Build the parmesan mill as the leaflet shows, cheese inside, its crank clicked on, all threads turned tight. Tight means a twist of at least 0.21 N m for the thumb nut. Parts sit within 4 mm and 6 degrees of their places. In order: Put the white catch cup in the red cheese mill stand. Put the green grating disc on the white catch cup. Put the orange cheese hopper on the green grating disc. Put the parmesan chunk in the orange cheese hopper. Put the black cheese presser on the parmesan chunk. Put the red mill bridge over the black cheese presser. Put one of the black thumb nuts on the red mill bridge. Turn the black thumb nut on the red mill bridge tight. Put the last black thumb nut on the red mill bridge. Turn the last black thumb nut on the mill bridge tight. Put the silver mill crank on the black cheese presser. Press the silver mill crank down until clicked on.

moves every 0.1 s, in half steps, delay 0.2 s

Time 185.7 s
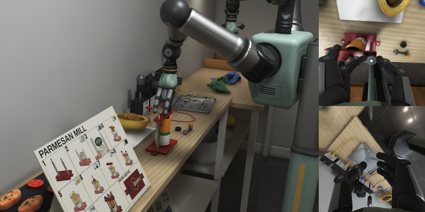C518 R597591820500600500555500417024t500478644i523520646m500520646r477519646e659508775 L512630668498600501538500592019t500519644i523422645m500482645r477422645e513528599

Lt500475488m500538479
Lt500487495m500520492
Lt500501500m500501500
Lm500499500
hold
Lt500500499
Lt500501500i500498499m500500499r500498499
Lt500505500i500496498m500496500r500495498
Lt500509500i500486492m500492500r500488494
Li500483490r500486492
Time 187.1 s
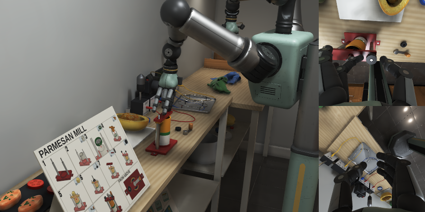C518 R597591820500600500555500417024t500478644i523520646m500520646r477519646e658508775 L512630668499600501538500592040t500529644i523405635m500472646r477408637e513528599

hold
Lr500497497
Li500499499
hold
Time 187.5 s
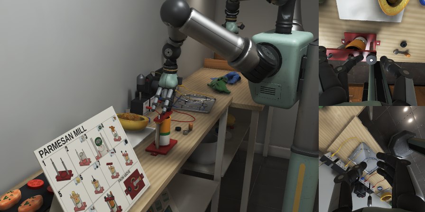C518 R597591820500600500555500417024t500478644i523520646m500520646r477519646e658508775 L512630668499600501538500592040t500530644i523399630m500472647r477399631e513528599

L502486498t500502501m500498500
L502464500
L509446516t500502500
L520438541
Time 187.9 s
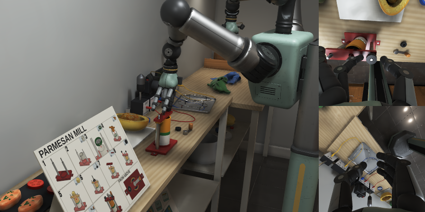C518 R597591820500600500555500417024t500478644i523520646m500520646r477519646e658508775 L512629668499600501538500592040t500530645i523398629m500472647r477398629e513527599

L530454567
L537478586498498498500e509478590
L539506592e505492604
L537530590e499510602
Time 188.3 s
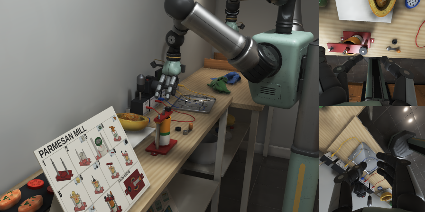C518 R597591820500600500555500417024t500478644i523520646m500520646r477519646e658508775 L516618677498600501538499592044t500532645i523398629m500470647r477398629e516521606

L532556574
L525578551
L518590535502500498500
L516596529
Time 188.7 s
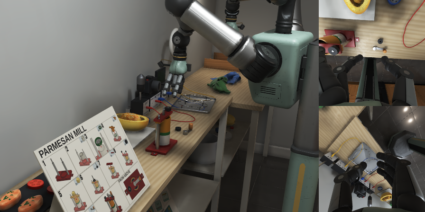C518 R597591820500600500555500417024t500478644i523520646m500520646r477519646e658508775 L524624697499600500538501593044t500532645i523398629m500470647r477398629e516523628

L511592523
L509586516
L506572508e496544532
L504558500
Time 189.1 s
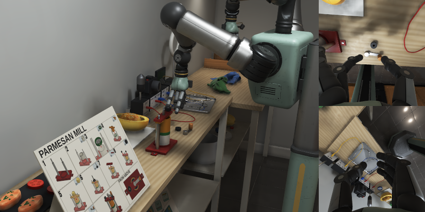C518 R597591820500600500555500417024t500478644i523520646m500520646r477519646e658508775 L527645704501600500538500593044t500532645i523398629m500470647r477398629e513536641

L500534496
L500512496
hold
hold
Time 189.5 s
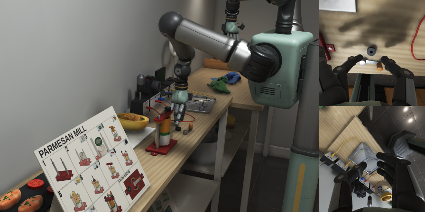C518 R597591820500600500555500417024t500478644i523520646m500520646r477519646e658509775 L527658706500600500538500593044t500532645i523398629m500470647r477398629e512544646

L502502496
L500518496
L498532496
L498534496
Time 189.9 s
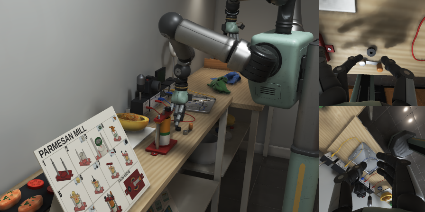C518 R597591820500600500555500417024t500478644i523520646m500520646r477519646e658508775 L527658706500600500538500593044t500532645i523398629m500470647r477398629e512544646

L498528498500498502500
L500514498
hold
hold
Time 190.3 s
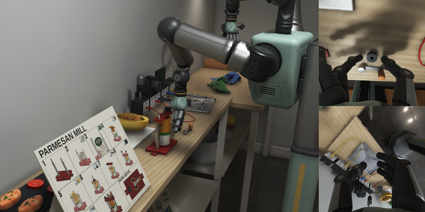C518 R597591820500600500555500417024t500478644i523520646m500520646r477519646e658508775 L527665705500600500537500593044t500532645i523398629m500470647r477398629e511549648

Lt500499500m500502500
L502500496t500495500m500506500
Lt500492500m500509500
Lt500489500m500511500
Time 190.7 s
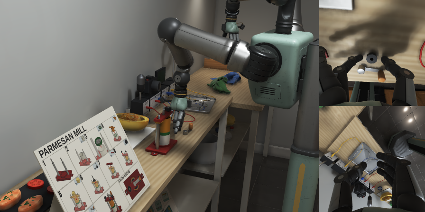C518 R597591820500600500555500417024t500478644i523520646m500520646r477519646e658508775 L527666705499600500537500593043t500532645i523398629m500471647r477398629e511549648

Lt500490500m500506500
Lt500495500m500505499
Lt500498499m500506498
Lt500492497i500501502m500518493r500504504
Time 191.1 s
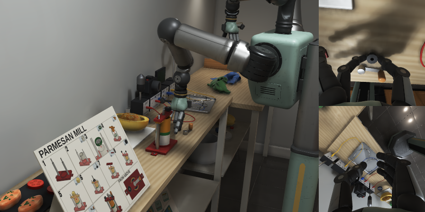C518 R597591820500600500555500417024t500478644i523520646m500520646r477519646e658508775 L527666705499600500537500593025t500522645i523398629m500480647r477398629e511549648

Lt500485494i500504503m500527488r500506505
Lt500482493i500506505m500528487r500506505
Lt500481492i500506505r500506505
Li500506505r500506505
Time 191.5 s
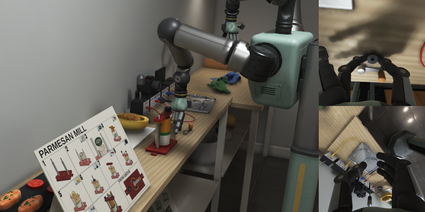C518 R597591820500600500555500417024t500478644i523520646m500520646r477519646e658508775 L527666705499600500537500593021t500522645i523400631m500483646r477402633e511549648

Li500506505r500507505
Li500507505m500527487
Lt500482493i500507504
Li500507504r500504503
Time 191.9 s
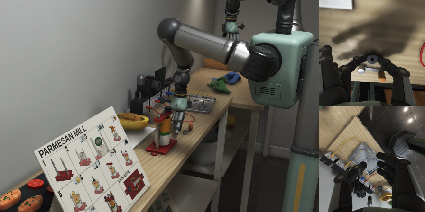C518 R597591820500600500555500417024t500478644i523520646m500520646r477519646e658508775 L527666705499600500537500593021t500521644i523407637m500483646r477409639e511549648

Li500507504r500505503
L502494498i500507504r500504502
L502474498i500507504r500501500
L500452498r500501501
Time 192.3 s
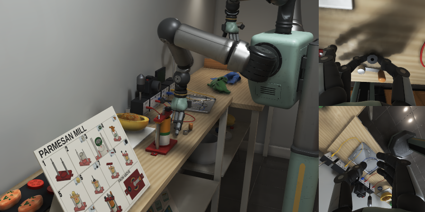C518 R597591820500600500555500417024t500478644i523520646m500520646r477519646e658508775 L527666705499600500537500593021t500521644i523415642m500483646r477414642e511549648

L500430496i500503501r500503502
L498414492500496500500r500503501
L497404486500486500500i500501500r500498499e510440467
L495400478500478500500r500499499e512440459
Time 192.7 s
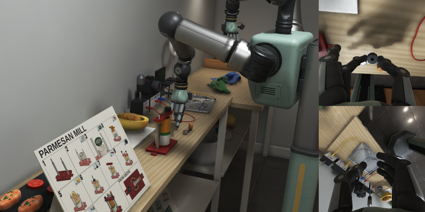C518 R597591820500600500555500417024t500478644i523520646m500520646r477519646e658508775 L527654705499600500537500593021t500521644i523422645m500483646r477416643e512543645

L491398472500470500500r500501500e509446449
L488398465500460500500r500500499e509452441
L486408455500448500500r500502501e507460438
L481420445500438500500r500504502e504470432
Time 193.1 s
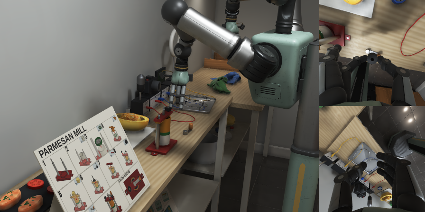C518 R597591820500600500555500417024t500478644i523520646m500520646r477519646e658508775 L525632701499600501518500598021t500521644i523422645m500483646r477417643e514530635

L479446439500432498500e499486436
L479468437500428498500e495500438
L477486437498426500500e503492442
L479496437498426500500e507492446
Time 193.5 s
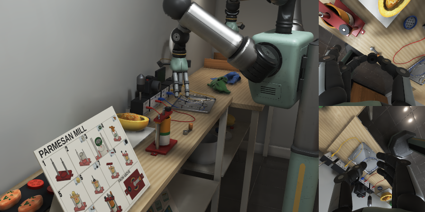C518 R597591820500600500555500417024t500478644i523520646m500520646r477519646e658508775 L521617689500600501470499595021t500521644i523422645m500483646r477420644e514523619

L481498437500426500500e501504442
L481500437500426500500e497514440
L479500435500426502500e499514442
L479500435500426502500e511500443
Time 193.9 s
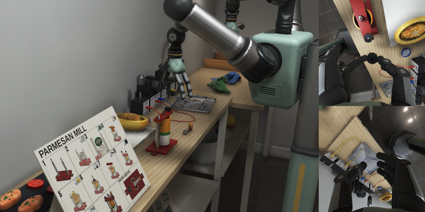C518 R597591820500600500555500417024t500478644i523520646m500520646r477519646e658509775 L516616675500600501423499564021t500521644i523422645m500483646r477421645e515523605

L479498437500426500500e513498445
L481498437500426500500e509512445
L479498437500426500500e507520444
L479500437498426500500e507522446
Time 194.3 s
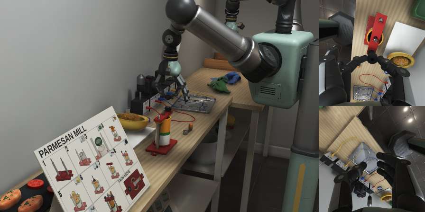C518 R597591820500600500555500417024t500478644i523520646m500520646r477519646e658508775 L511616662499600501401499512021t500521644i523422645m500483646r477421645e517524591

L479500439500426500500e509524447
L483504443500432500500e514516453
L488514455498450500500e513504471
L493520472498470500500e505504486
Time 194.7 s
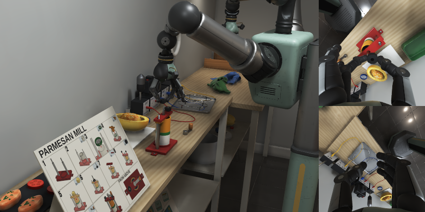C518 R597591820500600500555500417024t500478644i523520646m500520646r477519646e658508775 L506617648500600501410500457021t500521644i523422645m500483646r477421645e519529578

L497514488500486502500e500504496
hold
hold
hold
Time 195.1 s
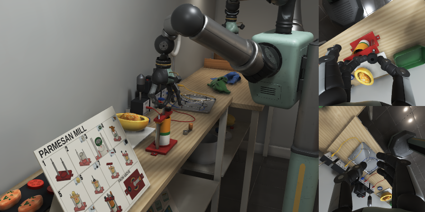C518 R597591820500600500555500417024t500478644i523520646m500520646r477519646e658508775 L505620643499600500421500439021t500521644i523422645m500483646r477421645e521531573

L500508498500504500500
L498516498500506498500
L498520496500506498500
L498518496500506500500
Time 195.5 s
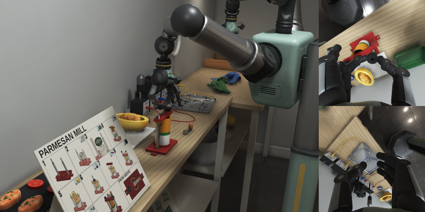C518 R597591820500600500555500417024t500478644i523520646m500520646r477519646e658508775 L505621643499600500420500441021t500521644i523422645m500483646r477421645e520531573

L500512498
hold
hold
hold
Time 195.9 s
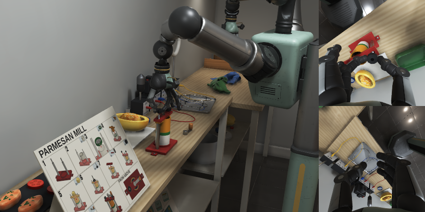C518 R597591820500600500555500417024t500478644i523520646m500520646r477519646e658508775 L504625643500600500418500443021t500521644i523422645m500483646r477421645e519533573

L502498498
hold
L500502498
L500506498
L502508498
L502508498
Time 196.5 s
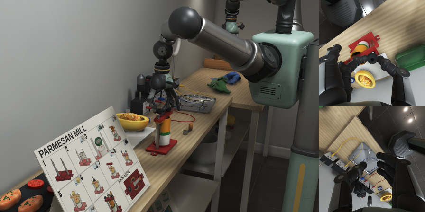C518 R597591820500600500555500417024t500478644i523520646m500520646r477519646e658508775 L504625643500600500418500443021t500521644i523422645m500483646r477421645e519533573

L502510498
L502510498
L502508498
L502508498
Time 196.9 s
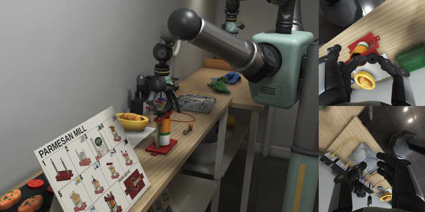C518 R597591820500600500555500417024t500478644i523520646m500520646r477519646e658508775 L504627643500600500418500443021t500521644i523422645m500483646r477421645e519534574

L502508498
L502508500
Lt500481492m500526488r500501500
L502498498
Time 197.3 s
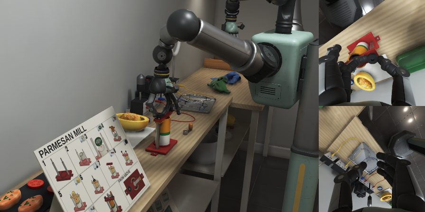C518 R597591820500600500555500417024t500478644i523520646m500520646r477519646e658508775 L504629643500600500418500443021t500521644i523422645m500483646r477421645e518535574

hold
hold
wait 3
L504500500500534500500
L504500500500570500500
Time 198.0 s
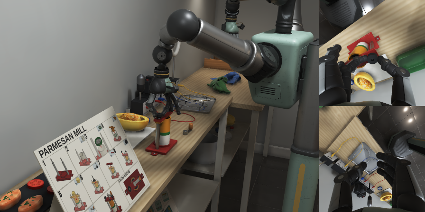C518 R597591820500600500555500417024t500478644i523520646m500520646r477519646e658508775 L504629643500600500418500443021t500521644i523422645m500483646r477422645e518535574

L502500498500592500500e500494504
L502500500500606498500
L502498500500610498500e501490510
L502500500500612500500
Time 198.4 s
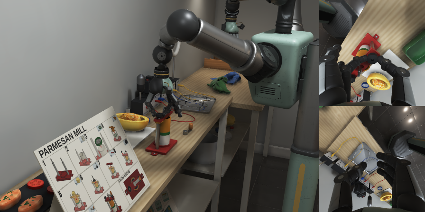C518 R597591820500600500555500417024t500478644i523520646m500520646r477519646e658508775 L504629642500600500401500484021t500521644i523422645m500483646r477422645e518535574

L504500500502612500500e504488504
L504498500502612500500
L504498500500612500500e496506502
L504498502500612500500
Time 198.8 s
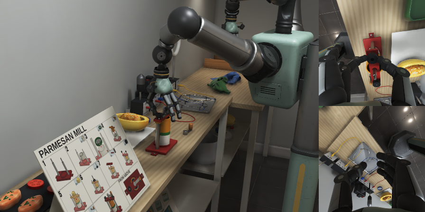C518 R597591820500600500555500417024t500478644i523520646m500520646r477519646e658508775 L503629642500600500423500563021t500521644i523422645m500483646r477422645e519532575

L504498502500612500500
L504498502500612500500
L506498502500612498500
L506498500500612498500e502492504
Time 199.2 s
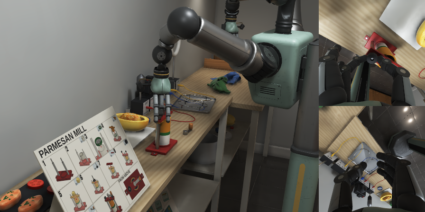C518 R596591820500600500555500417024t500478644i523520646m500520646r477519646e658508775 L503629642500600500497500600021t500521644i523422645m500483646r477422645e518533574

L506498500502612498500
L506498500502612500500
L506498500500612500500e494506500
L506498500500604498500
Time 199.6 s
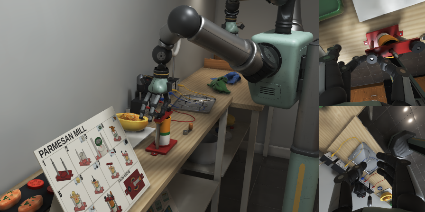C518 R596591820500600500555500417024t500478644i523520646m500520646r477519646e658509775 L503629642500600500573500568021t500520644i523422645m500482646r477422645e519532575

L504498500500566498500e500494504
hold
hold
hold
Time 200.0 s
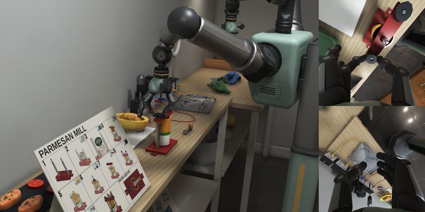C518 R596591820500600500555500417024t500478644i523520646m500520646r477519646e658508775 L503629643500600500600500505021t500520644i523422645m500481646r477422645e519532575

L502498498500500500500
hold
Lt500483493m500529487r500501500
hold
L502498498500500500500
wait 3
Lt500484494m500528488
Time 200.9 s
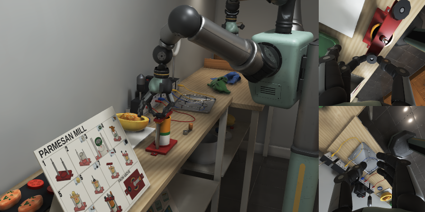C518 R597591820500600500555500417024t500478644i523520646m500520646r477519646e658508775 L503629643499600500600501504021t500520644i523422645m500482646r477423645e519532575

L504498498500498500500t500492497m500514495
L506498498500492498500t500500499m500501500
L506498498500470498500t500501500m500499500
L504498498500446500500
L504500498500420500500t500501500m500501499
L502500500502396500500t500502500i500497499m500499499r500497499e496506502
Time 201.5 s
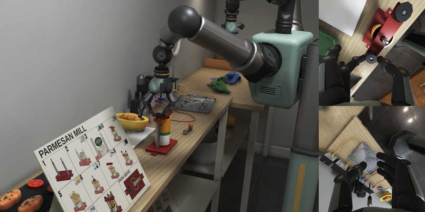C518 R597591820500600500555500417024t500478644i523520646m500520646r477519646e658508775 L503629643500600500599501514024t500521644i523422645m500479647r477423645e519532575

L502500498500386500500t500504500m500498499
L502498498500384502500t500503500
L502498500500386502500i500495497m500498500r500495497e496506504
L502498500500386500500i500487492r500487493
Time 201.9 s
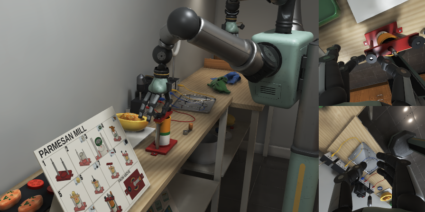C518 R597591820500600500555500417024t500478644i523520646m500520646r477519646e658508775 L504629642500600500564500577028t500523644i523420644m500477646r477421644e518534574

L500498498500384500500t500501501i500486492r500486492e498504502
L500500498500386502500t500501501i500487491r500487492
L502500498500386502500t500501501i500490492r500489492
L502498498500386500500i500493494r500492493e496506500
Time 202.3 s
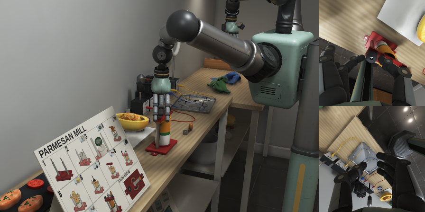C518 R597591820500600500555500417024t500478644i523520646m500520646r477519646e658508775 L504629643500600500482500598031t500525644i523409638m500476646r477410639e518535574

L502498498500384500500r500495495
L502500500500386502500r500497497
L502500500500386502500i500499499e498502500
L502498498500386500500i500499499
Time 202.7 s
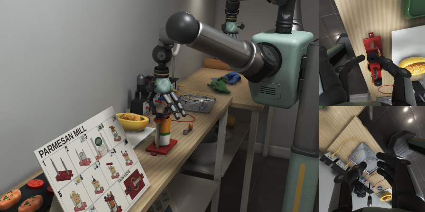C518 R597591820500600500555500417024t500478644i523520646m500520646r477519646e658508775 L504629642500600500413500550032t500526645i523399630m500476646r477400631e517537573

L502498498500386500500
L502498498500394500500e498504502
L502498498500434500500
L502498498500476500500
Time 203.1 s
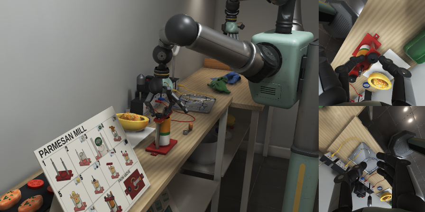C518 R597591820500600500555500417024t500478644i523520646m500520646r477519646e658508775 L504629643500600500406500466033t500526645i523398629m500476646r477397629e517539573

hold
hold
L500500500500506500500t500498500m500501500
L500500498500510500500t500495500m500504500
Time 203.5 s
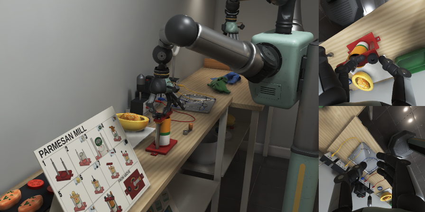C518 R597591820500600500555500417024t500478644i523520646m500520646r477519646e658508775 L504629642500600500421500439033t500526645i523398629m500476646r477397629e517539573

L500498498500518500500t500495500
L502498498500532500500t500499500m500504500
L502498498502562500500t500498500m500501500
L502498498502590500500t500495498i500502502m500506498r500502502e502494500
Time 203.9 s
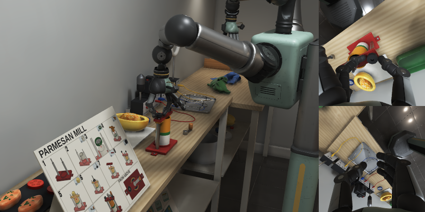C518 R597591820500600500555500417024t500478644i523520646m500520646r477519646e658508775 L503629642500600500416500445027t500523645i523398629m500478646r477397629e517539573

L502498498500602500500t500490497i500506505m500512496r500505504
L502500500500604500500t500487495m500517493r500506505
L502498500500606500500i500506505m500516494r500506505e500492506
L502498500500606500500t500486496i500506505m500517494r500506505
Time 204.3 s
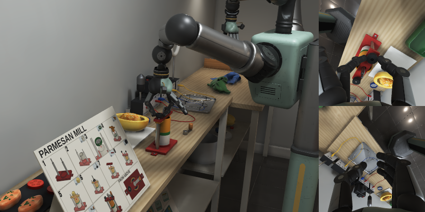C518 R597591820500600500555500417024t500478644i523520646m500520646r477519646e658508775 L503629642500600500400500503023t500522645i523399631m500481646r477399630e517538573

L502498500500606500500t500487496i500507505r500507505e500490506
L504498500500604500500i500507505r500507504
L504498498500604500500i500507504r500507504
L504498498500606500500i500507504r500507504e502490504
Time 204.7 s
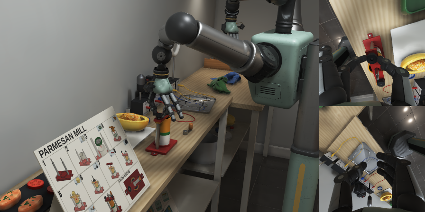C518 R597591820500600500555500417024t500478644i523520646m500520646r477519646e658508775 L503629642500600500433500574022t500521645i523407637m500481646r477407636e517537573

L504498498500606500500i500506504r500507504
L504498498500604498500i500506503r500506503
L504498498500604498500r500506503e502492506
L504498498500606500500i500502501r500505503
